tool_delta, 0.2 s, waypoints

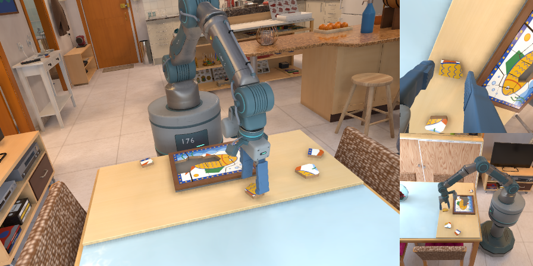R 85 493 710, -7 98 16, -38 -18 91, 64. Base. Camera 1295, -5 43 90, 99 11 0

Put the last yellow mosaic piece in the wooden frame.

R501499508500500500500 B500500500
